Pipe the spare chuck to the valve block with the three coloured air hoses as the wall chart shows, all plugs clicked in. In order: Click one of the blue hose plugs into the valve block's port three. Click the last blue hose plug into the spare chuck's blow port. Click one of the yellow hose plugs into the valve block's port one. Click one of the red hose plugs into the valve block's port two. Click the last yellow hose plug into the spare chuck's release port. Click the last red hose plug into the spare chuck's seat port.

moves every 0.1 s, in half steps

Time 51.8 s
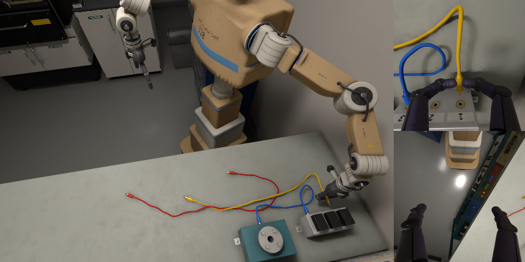C556 R438653427500600500552500415126t500426646i500574647e448580480 L627726319501600496598500518006t500512629i500489630e618626367

L501494498
L504494489498502500500
L503494485496502499500
L503494485
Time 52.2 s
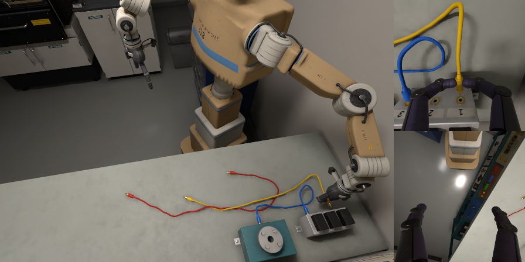C556 R438653427500600500552500415126t500426646i500574647e448580480 L628726316501600494599500517006t500512629i500489630e617626366

L504494489
L502494491
L501496494
L503496495
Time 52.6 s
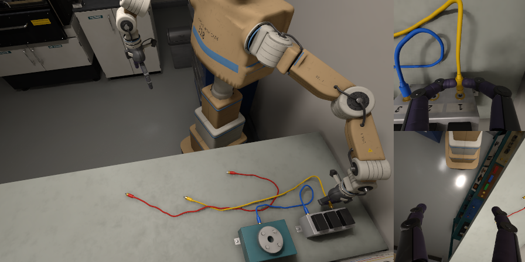C556 R438653427500600500552500415126t500426646i500574647e448580480 L629726314501600494598500517006t500512629i500489630e615626363

L501496496
L501494496
L503494493e485518489
L504494489e480524486
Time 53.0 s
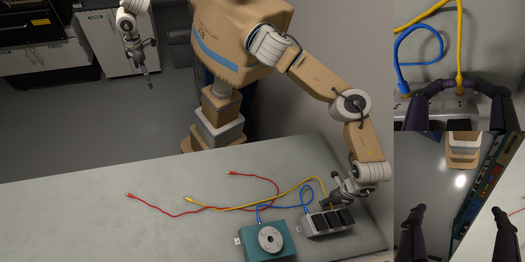C556 R438653427500600500552500415126t500426646i500574647e448580480 L629726312501600494598500517006t500512629i500489630e613628361

L506494482496500499500e473532482
L505494485498500499500e460532476
L503494485498500499500t500488491i500522485e452528470
L500496490500500500500e449514467
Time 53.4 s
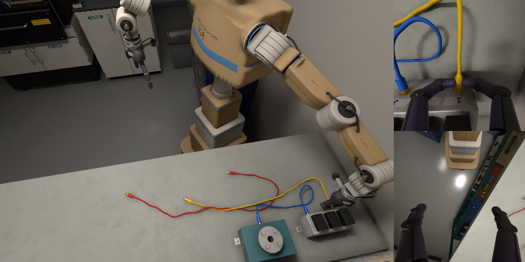C556 R438653428500600500552500415126t500426646i500574647e449580480 L630726310501600493599500517006t500511629i500488631e606634358

L497496495e466504475
L497496497
hold
hold
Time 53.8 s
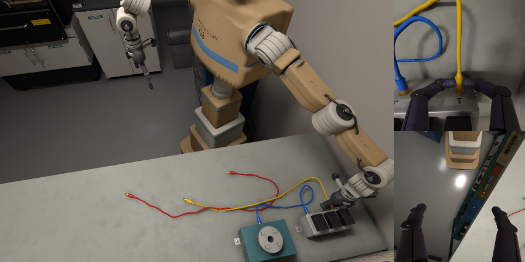C556 R438653427500600500552500415126t500426646i500574647e449580480 L629726310501600494599500517006t500512629i500488630e602635355

hold
hold
hold
hold
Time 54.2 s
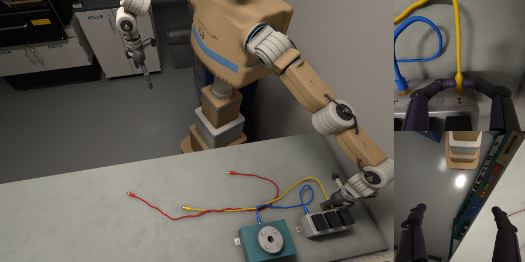C556 R438653427500600500552500415126t500426646i500574647e449580480 L629726310501600494598500517006t500512629i500488630e602635355

hold
hold
hold
L496498501e512504509
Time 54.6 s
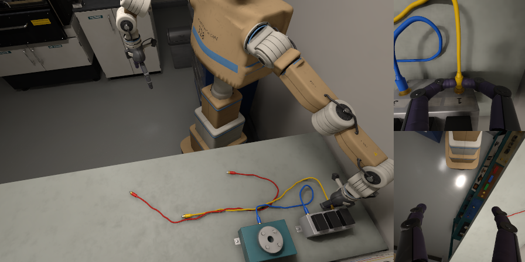C556 R438653427500600500552500415126t500426646i500574647e449580480 L629726310501600494599500517006t500512629i500488630e602635355

L497496505e525508519
L499494506e527508520
L499494506e520508514
Le512502506
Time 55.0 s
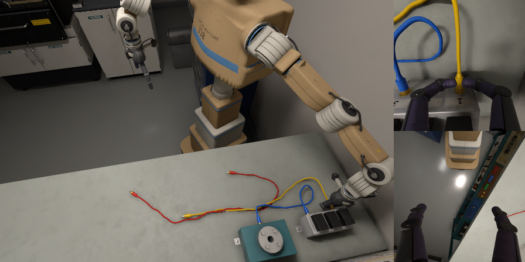C556 R438653427500600500552500415126t500426646i500574647e448580480 L629726310501600494599500517006t500512629i500489630e607636359

hold
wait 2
Lt500493496i500512494
Lt500501500i500501500
L499496506500500500500t500502500i500498500
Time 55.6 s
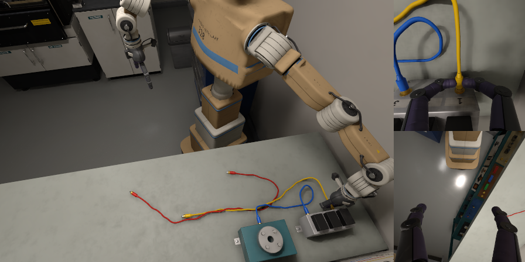C556 R438653427500600500552500415126t500426646i500574647e448580480 L629726310501600494599500517007t500513629i500488631e608636360

L499496506t500504500i500496500
Lt500504500
hold
Lt500501500
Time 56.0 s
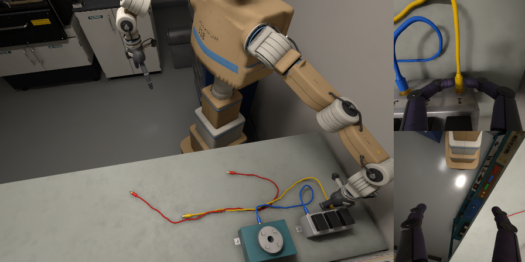C556 R438653427500600500552500415126t500426646i500574647e448580480 L629726310501600494599500517016t500517629i500485631e608636359

Li500499500
L494490518i500499500
L491476533500502502500t500500501i500499500
L479456544500514500500i500499500
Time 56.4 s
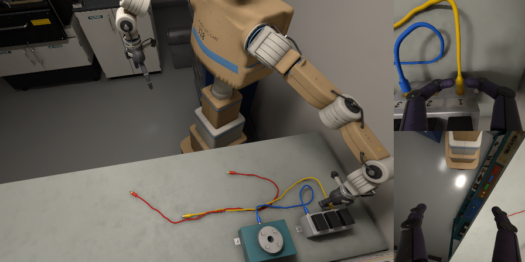C556 R438653427500600500552500415126t500426646i500574647e448580480 L628724313501600494599500517017t500517629i500484631e613636365

L455438545498534500500e558482563
L424442546498552500500e548464548
L398466546502562501500e528458524
L382488548502566501500e515452505
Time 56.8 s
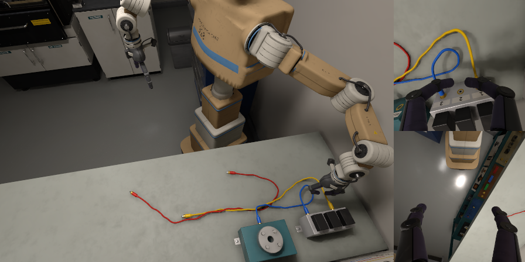C556 R438653427500600500552500415126t500426646i500574647e448580480 L615714321501600493599498486017t500517630i500483631e623631376

L375496547502570501500e502444483
L378500549505570503500e491450471
L378500549505570503500e478474460
L376500549503570503500e472494457
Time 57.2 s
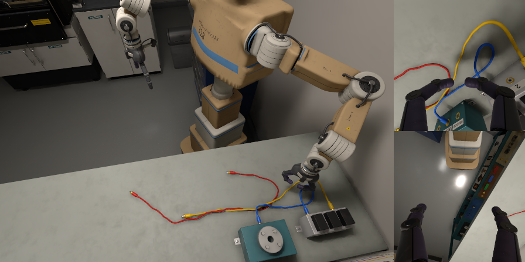C556 R438653427500600501552500415126t500426646i500574647e448580480 L591714330498600495581499441017t500517630i500483631e622622371

L377498547501568504500
L377496545502570501500
L377496545502570501500
L379498544502570501500
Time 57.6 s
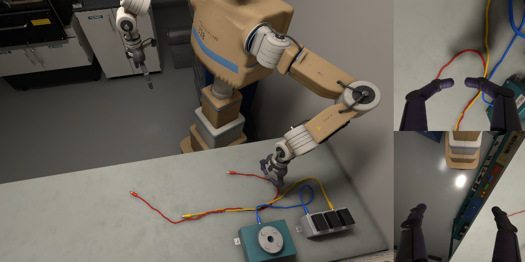C556 R438653427500600500552500415126t500426646i500574647e448580480 L566714339496600497544499410017t500517630i500483631e612620359

L381502546500568502500
L387510545500564502500
L403518541500554500500
L426520534502542500500
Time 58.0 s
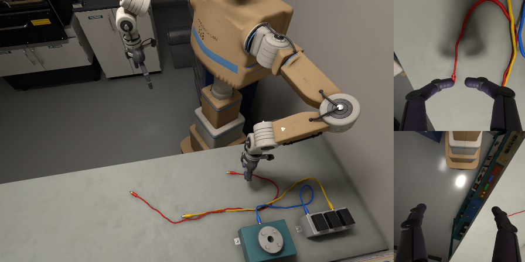C556 R438653427500600500552500415126t500426646i500574647e448580480 L543717347496600499502499400017t500517630i500483631e591617345

L448516524502528501500e435506478
L471510515500514502500
L490504509
L497498505
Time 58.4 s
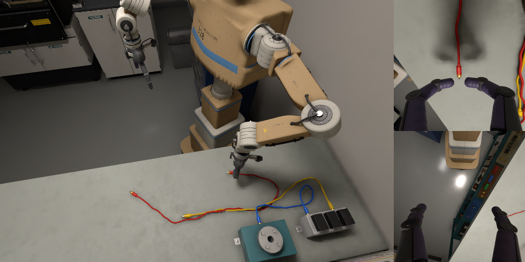C556 R438653427500600500552500415126t500426646i500574647e448580480 L536720350495600501488500401017t500517630i500483631e582618342

hold
hold
hold
hold
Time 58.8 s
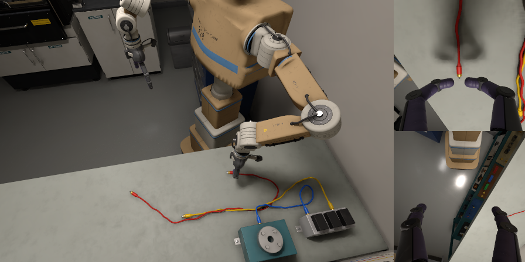C556 R438653427500600500552500415126t500426646i500574647e448580480 L535720350495600501488500401017t500517630i500483631e582618342

L502496500
hold
hold
hold
